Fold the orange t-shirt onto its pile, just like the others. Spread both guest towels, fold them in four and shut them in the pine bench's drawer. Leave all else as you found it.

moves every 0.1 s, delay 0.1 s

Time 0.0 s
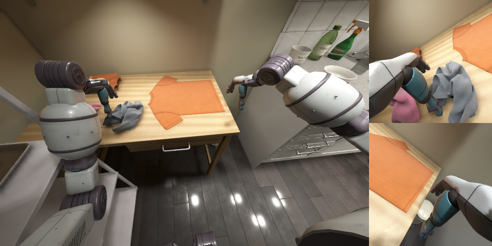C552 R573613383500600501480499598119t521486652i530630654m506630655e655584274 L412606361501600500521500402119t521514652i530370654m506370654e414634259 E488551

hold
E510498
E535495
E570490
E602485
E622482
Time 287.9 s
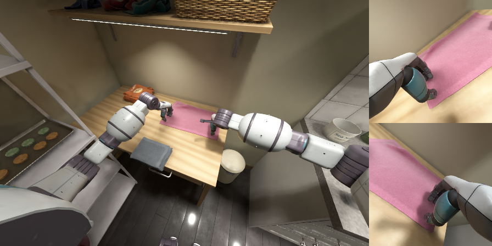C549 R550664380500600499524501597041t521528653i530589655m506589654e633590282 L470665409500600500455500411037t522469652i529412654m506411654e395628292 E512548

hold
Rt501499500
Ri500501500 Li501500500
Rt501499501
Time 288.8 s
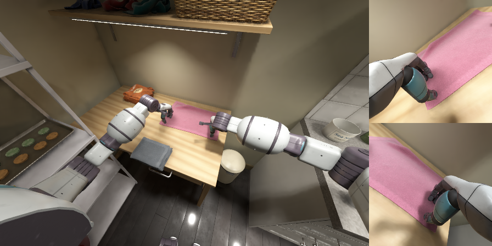C549 R550667379500600501524500597042t522528653i530590654m505590655e633591281 L470667408500600500455500411042t521473654i530411655m506411655e395629291 E512548

R496503477 L497502479m499500500
R496503473 L496501476
R496503471e508502490 L496501473
R495503470i500499500m501499499e508501490 L495501472i500499500
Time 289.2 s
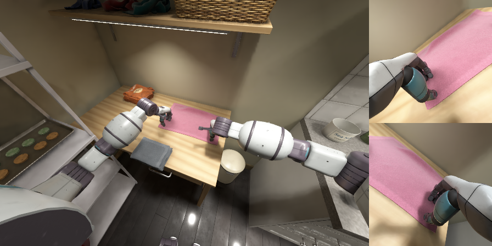C549 R548667370500600501524499597043t522527653i530590654m505590655e635592278 L469667400500600501455501411042t521473654i530411655m505410655e390630286 E512548

R496502469e508502489 L495501472
R495502469i500498501e507503489 L495501473
R496503471t500498500e506503490 L496501474t500502500m501501500
R496502475i500498500 L496501477
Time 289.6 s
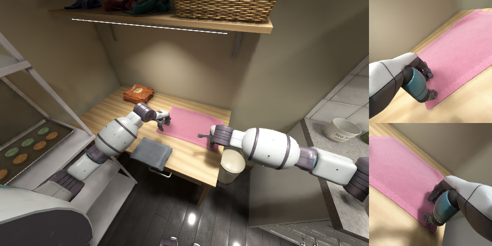C549 R546667359500600501524499597042t522527653i530590655m506589654e639593274 L467667390500600501455501411042t521473654i530410654m505410655e384630278 E512548

R497503479 L497502481
R497503484 L497501486i499500501
R498502488m500500501 L498501490
R499502493 L499501494t500501499i499501500
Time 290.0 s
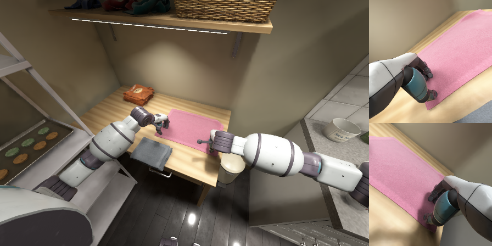C549 R545667350499600501524499597042t522526653i530589655m506589654e640594271 L465667382500600501455501411042t521473653i530410655m506411655e380630272 E512548

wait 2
Rt499500501 Li501500499
Rm499499500 Li501500500
Lt501501501
R499503499 L498501500t501499501i500501500m500501500
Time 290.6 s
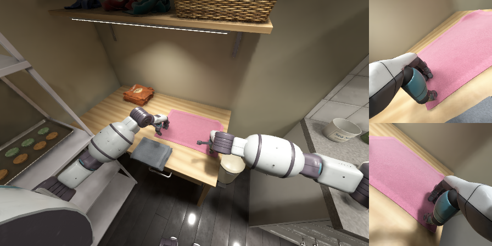C549 R545667349500600500524500597042t521526654i530589655m506589655e641594270 L465667380500600500455500411042t521474652i530411654m506411655e379630271 E512548

R496503500t499499500 L496501501t501495499i500504499m500502499
R491502500t500499499i500500499 L491501502t500494499m500503499
R486502501m501500500 L487501503t500497500m500502500
R481502503m501501500e487504513 L483501505t499501500i500500501
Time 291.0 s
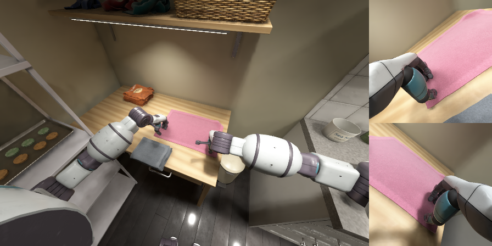C549 R543667350500600500524500597041t520526654i530588654m505588655e639595271 L463667381500600500455500411036t522470652i530414654m506413654e378630271 E512548

R479502504t501500500 L480501505t499502501
R479502504 L479501505
R479502503i500501501 L480501505i500501500m500501500
R481502503 L482501505m500502500
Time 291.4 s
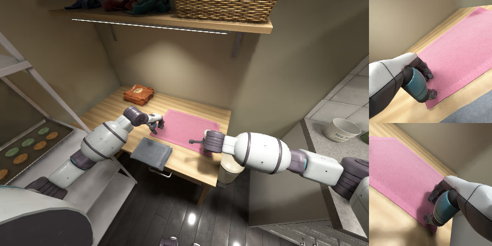C549 R535667351500600500524500597042t521526653i530588654m506589654e634597276 L455667383500600500455500411037t522471653i530414655m506413654e374627270 E512548

R483502503t501500500i500501501m500501500 L484501504
R488502502 L489501503
R492502501m500501500 L493501502
Re497498504 L497501501
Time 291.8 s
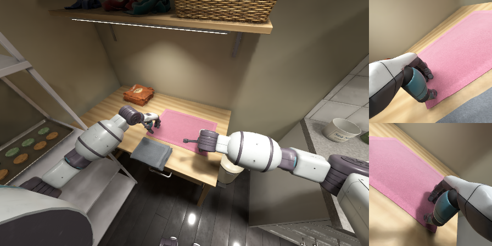C549 R529667352500600500524500597042t521526653i529589655m506589654e629600280 L450667384500600500455500411035t522471653i530415655m506415654e371624269 E512548

hold
Rt501500500
hold
Rm500501501
R499498500 L499497500
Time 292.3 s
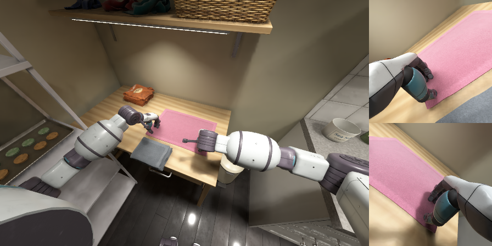C549 R528667352500600500524500597042t522526653i529589655m506589654e628599281 L449667384500600500455500411035t522471653i530415655m506415654e370624269 E512548

R500491499500499499500i501501500 L499490500500501500500
R500486499501499499500 L498485500501501499500
R501484498m500499500 L498484499501501499500i500498500m500497500
R502487495501500500500t500501500i500498500m500498499 L497488496501502499500t500502500i500497500m500496500
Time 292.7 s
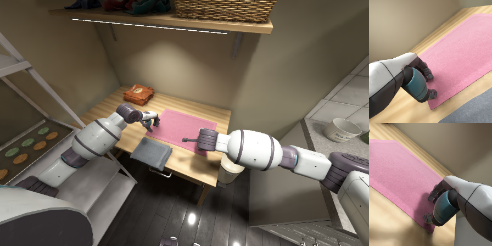C549 R528663351500600501523499597043t522526653i530590655m506590655e629598281 L449663384501600501455501411035t521471653i530415655m506415654e369622269 E512548

R503490492502499500500t500505499i499496499m500497499 L495490496502505499500i500497500
R504493489502499500500t499500500i499499500m500499500 L492492494502506499500t500501500i500499500m500499500
R505494485502499499500t500503500i500498500m500498500e510496493 L489494492502507499500
R506495481502498499500t499499500i500500501m500499500e511496491 L487495491502507498500t500499500i500501500m500501500
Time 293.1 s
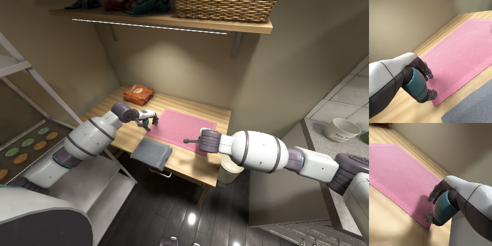C549 R530659348500600504522496597039t522529653i530588654m506588654e631597279 L447659382502600503449504414040t521472653i530412655m506412654e365619267 E512548

R507496478502498499500t500501500i500499500e513497487 L484497489502507498500
R507499481502499500500e511499488 L487498491501505499500
R503499489e505499494 L493499495
Re501501498
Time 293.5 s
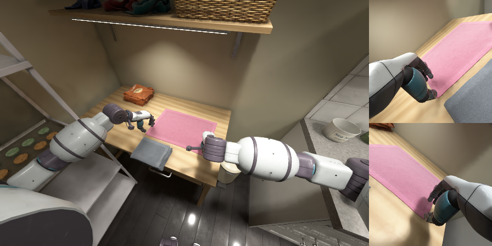C549 R532657341501600507520493598037t522529653i530587655m506587654e636595275 L441657379504600506442507419039t521472653i530413655m506413654e358613263 E512548

Rt500499500
R500502501
R500501500
hold
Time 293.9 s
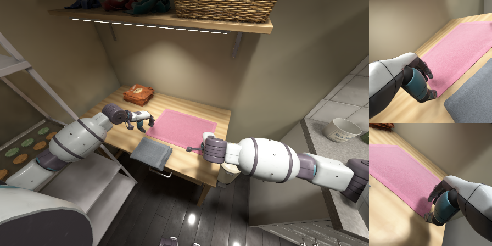C549 R532658340501600507520493598038t521529653i530587655m506587654e636596274 L441658378504600506442507419038t521472653i530413655m506413654e357612262 E512548

L500500499
hold
hold
R500500499
R500500499
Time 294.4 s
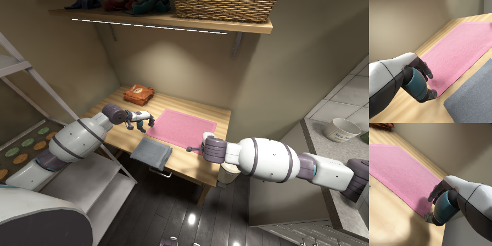C549 R532658340501600507520493598038t521528653i530587655m506587654e636596274 L441658378504600506442507419038t521472653i530413655m506413654e357612262 E512548

hold
hold
Le507510496
Le514521493
Le519527491
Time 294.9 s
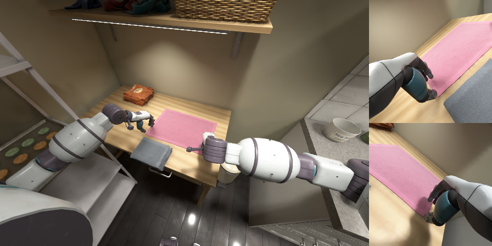C549 R532658340501600507520493598038t521528653i530587655m506587654e636596274 L441657378504600506442507419038t521472653i530413655m506413654e358613262 E512548

Le520527492
Le520523493
hold
hold
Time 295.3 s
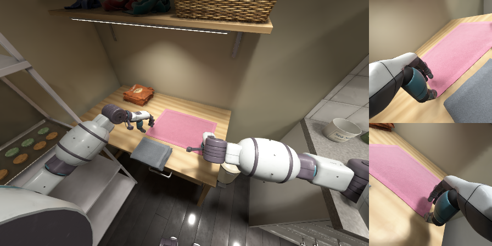C549 R532657340501600507520493598038t521528653i530587655m506587654e636596274 L441658378504600506442507419038t521472653i530413655m506413654e366624258 E512548

hold
hold
hold
R500509499t500501500 L499509497
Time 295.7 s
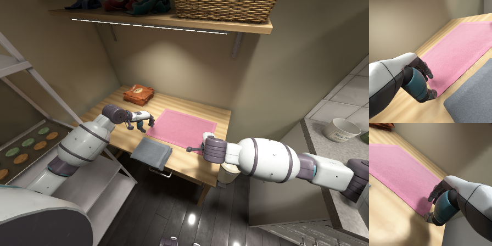C549 R532658340501600507520493598038t521528653i530587655m506587654e636596274 L441658378504600506442507419038t521472653i530413655m506413654e367625258 E512548

R500518498501500499500t500502500i500498500m500499500 L498519494501500499500t500499500i500501500m500501500
R500522497t500505499i500496499m500498499 L498523493t500497500i500502500
R499517498t500499500i501500500m499500500 L499518496501500499500t500499500i500501500
R500513499501500500500t500499500i500501500m500500501e500503498 L499512499e504506493
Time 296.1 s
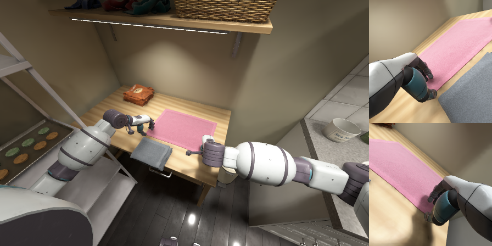C549 R532664340502600508520492598033t522531652i530584654m506586654e636599273 L441664376505600506442508419036t521470653i530414655m506413654e367626255 E512548

R501511500t500498501m500500501 L500511499
R501506501 L500507500
R500504500 L500505500
R500505500
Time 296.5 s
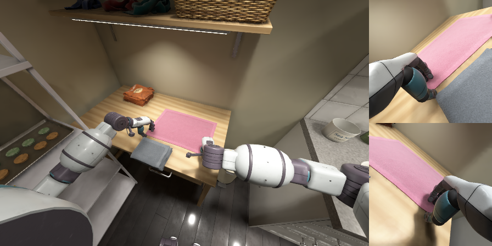C549 R532667340502600508520491598036t521529653i530585654m506586655e635600272 L440667376505600507442508419036t521470653i530414655m506413654e368628253 E512548

hold
hold
hold
Rt500501500i500499500m500498499 Lt500500501i500502500m500501500
Rt500502500 L501505501501500499500t500499500i500501500m499500500
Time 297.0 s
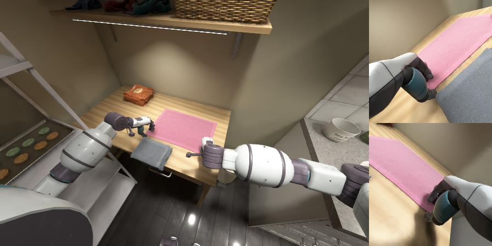C549 R532667340501600508520492598035t521531653i530586654m506586655e635600273 L440667377505600506442508419035t521469653i530414655m506413654e368628254 E512548

R501504502502500500500t501506499i500497499m500497499 L501505502502500499500t501495499i500504499m500502500
R501504503t501512498i500493499m500496499 L501505503t501487497i500508498m500504499
R501504504502500499500t502515497i500491498m500496499 L502505503502500499500t502484497i500510498m500505499
R501504505502500499500t502521494i500488497m500493498 L502504504t502479495i500512497m500507498
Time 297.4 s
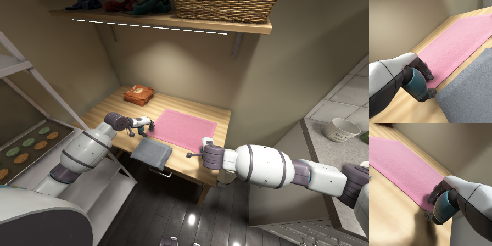C548 R532667340501600509520491598024t522537652i530581654m506582653e636600272 L441668377505600507442509419024t521463652i530421653m506416654e369628254 E512548

R501503504502500499500t502520494i500487496m500492498 L502503503502500498500t502481494i500512496m500507498
R501501502502500499500 L501501502i500510497m500507498
R500501501i500492498m500495499 L501501501t501491497
R500501501501500500500t500508498m500497500 L501500501501500499500m500504500
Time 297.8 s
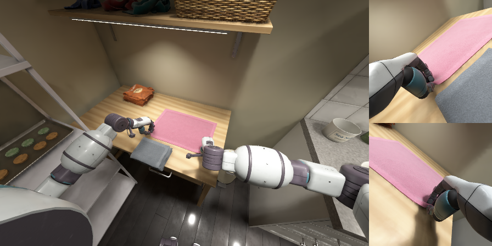C549 R533668341502599511520489597001t523552648i530573652m506574651e635600272 L441668377507599509442512419002t523449649i530428651m506424651e369629252 E512548

R501501502501500500500m500497500 L501501502t501491497i499509498m500503500
R501501502502500500500i499491498 L501501502502500499500m500503500
Rt500508497m500497500 Lt500489497i499510498m500503500
R500501501502500499500i500490497 L501501501501500499500i500510497
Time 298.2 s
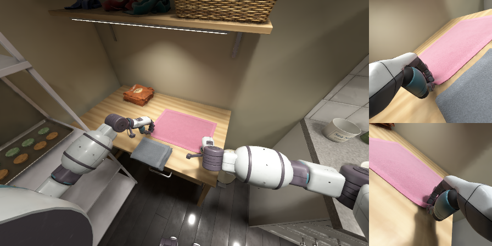C549 R533668342502599513520486597000t523552649i529573653m506571652e635601271 L442668378508599511442514420000t523449649i529429652m506428652e370629252 E512548

Rt501511496i500488496m500496499 L501501501501500499500t501486495i500512496m500503499
R500502502501500500500t501513496 L501502501502500499500t501486495m500504499
R501502502502500500500t501514495i500487496m500496499 L501502501t501485494i500513495
R501502502t501516494i500486495 L501502501501500499500t501483493i500514495m501504499
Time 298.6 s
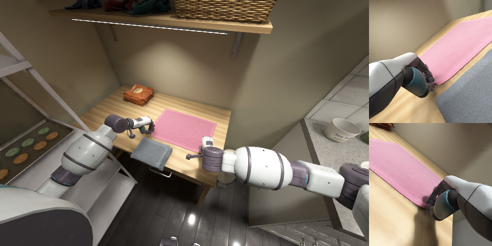C549 R533668342503599515520485597000t523552649i530572653m506569652e635601271 L442668379509599513442516420000t523449650i530429653m506430651e370630251 E512548

R500502501502500499500i499485495m501496499 L501502501501500499500i500515495
R500501502t501517494i499484495 L501502501502500499500t501482493
R500501501501500500500t501517493m501496499 L501502501m500504499
R501502501501500500500t501518493i500484494m500495499 L501502501501500499500i498515494
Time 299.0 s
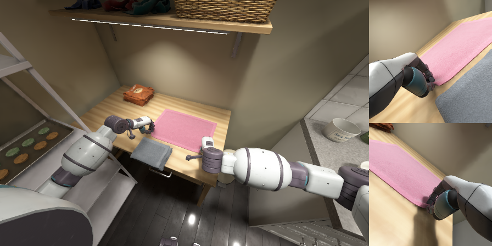C549 R533668343504598518519482596000t523552650i530572654m506568652e635602271 L442668379511598515443519420000t523449650i531430653m507431652e370630250 E512548

Rt501519492i499483493 Lt501481492m500505498
R500502501m500495498 Li499516494
hold
hold
R501501501 L500501501t502480492
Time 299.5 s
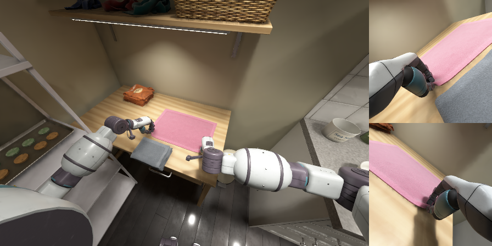C549 R533668343504598519519481596000t523552650i529571654m506567652e635602271 L443668379512598516443520420000t522449650i530431654m506432652e370630250 E512548

R501495502498501500500e501494505 L501495502498500502500
R502488504496501501500 L501489504497500503500m500505498
R502483505495500501500 L502483505496500503500
R502483504495500501500 L502483504496500503500t502480492i499516493
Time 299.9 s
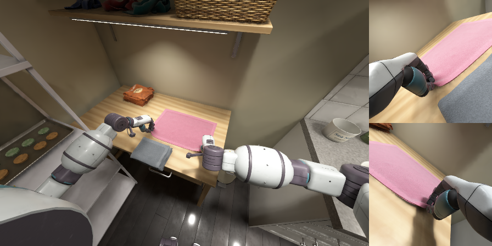C549 R533665344503599516520484597000t523552650i529571654m506567652e635600272 L443665380509599513443516420000t522448651i530431654m506432652e370630252 E512548

R501482503495500501500 L501481503496500503500i499517493
R501483503495500501500 L501482503496500503500m500505498
R501489502 L501489502
Lm500506498
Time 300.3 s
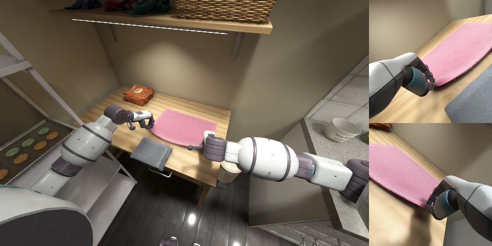C549 R534658345502600509520491598000t523552650i529571654m506567652e636596274 L443658381505600508442509419000t522448651i531431654m506432652e369627259 E512548

R500501500 Lt502479491
hold
L499499500
hold
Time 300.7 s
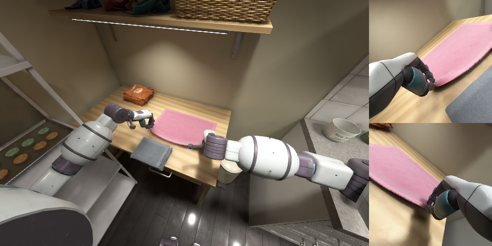C549 R534657345502600509520491598000t523552650i529571654m506567652e636596274 L443658381505600508442509419000t522448651i531432654m505433653e369626260 E512548

Lt503479491
R500501500
hold
R500501500
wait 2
R502491506498500501500e502490505 L503491506498500501500
R505482512495500501500e504483509 L505483512496500503500
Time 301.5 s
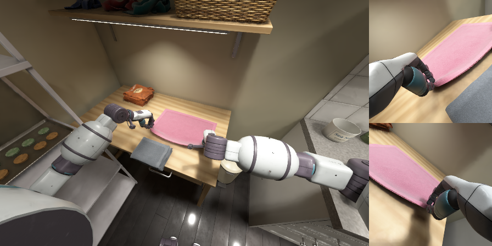C549 R534658345502600509520491598000t523552650i529571654m506567652e636596274 L443657381505600508442509419000t522448651i531432654m505433653e369626260 E512548

R508477518494500501500e504480510 L507477518495500504500
R508482518494500501500e503484508 L508482518495500504500
R508483519494500502500 L508483519495500503500
R508485520494500502500 L508485520495500503500
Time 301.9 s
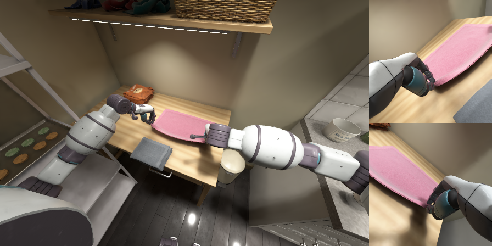C549 R536650350501600502520498598000t523552650i529571654m506567652e637589277 L445650386501600501442502419000t522448651i531432654m505433653e372624271 E512548

R509488521493500501500 L509488521495500504500
R510491523493500501500 L510490523494500505500
R511491526492500502500 L510491526494500505500
R511492527492500502500e497487511 L511492528493500505500
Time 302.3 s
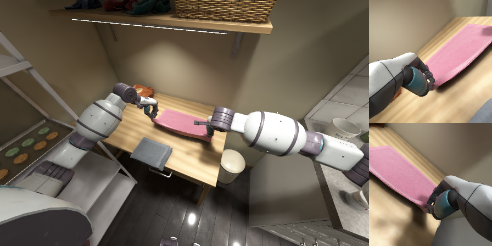C549 R540645358499600492520508598000t523552650i529571654m506567652e637584281 L449645395495600494442492419000t522448651i531432654m505433653e378621285 E512548

R511494527492500502500e495487512 L511495527493500505500
R511496527492500502500 L511496527494500505500
R511500527492500502500 L511500527494500505500
R511504527491500502500 L512504528493500505500
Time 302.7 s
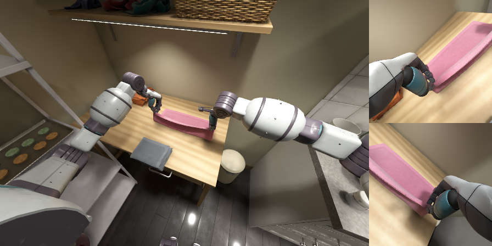C549 R543643367496598482520518596000t523552650i529571654m506567652e635580285 L452643404490598485443482420000t522448651i531432654m505433653e388617301 E512548

R512508528491500502500 L512508528492500506500
R511511528491500502500 L513510528492500506500m501505498
R511513527491500502500e485499515 L512513527493500506500
R510513525491500502500e484499516 L511513526494500506500
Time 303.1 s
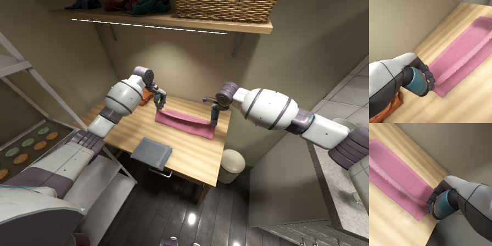C549 R548645379493594467519533592000t523552650i529571654m506566652e630580291 L457645416481594473445467424000t522448651i531432654m506433653e402611314 E512548

R510513523492500502500e483500514 L510514523494500506500
R509514520493500501500 L509514521494500505500
R508515519494500501500 L508515519495500505500
R508518518494500501500 L508518518495500504500
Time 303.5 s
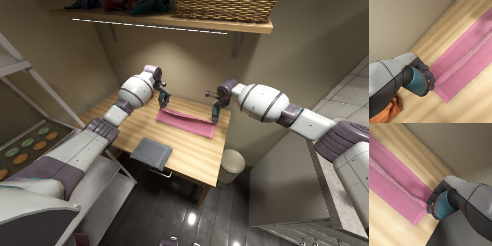C549 R552651388491589456518545588000t523552650i529571654m506566652e623580297 L461650425475589463448455427000t522448651i531432654m506433653e415605325 E512548

R507520517494500502500 L508519518495500504500
R506519517493500501500 L507518518495500504500
R506521515493500501500 L506521515495500505500
R504521513494500501500 L505521513496500505500
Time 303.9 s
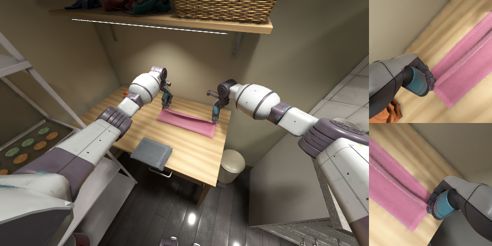C549 R555658395489584447517554583000t523552650i529571654m506566652e614582302 L464658432470584456451446432000t522448651i531432654m506433653e430597334 E512548

R504515508 L503513508498501503500
R501505503499500500500
L499500500
hold
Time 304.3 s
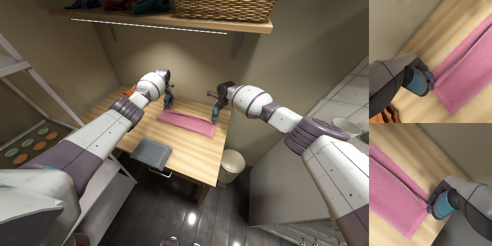C549 R556664398488581442516559579000t523552650i529571654m506566652e606584305 L465663435466581452453441435000t522448651i531432654m506433653e441590338 E512548

hold
hold
hold
R501501501 L501500501
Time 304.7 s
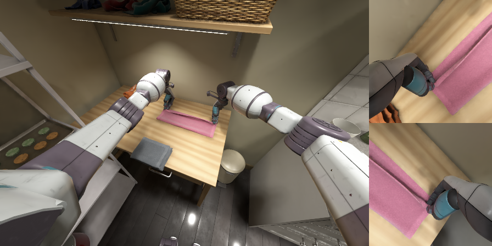C549 R556663398488581442516559579000t523552650i529571654m506566652e607584306 L465663436466581453452442434000t522448651i531432654m506433653e441590338 E512548

L500500501
hold
hold
R500500500
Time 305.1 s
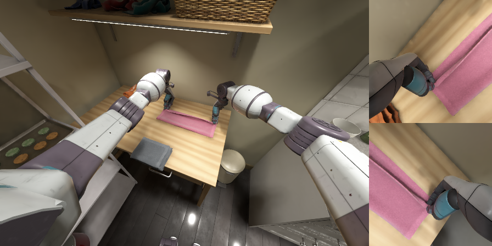C549 R557664399488581442516559579000t523552650i529571654m506566652e606584306 L465663436466581453452442434000t522448651i531432654m506433653e442590338 E512548

hold
R501500501 L500500501
R501500503 L501500502
R501500504 L502501504
R502500505 L502501504
L501501503
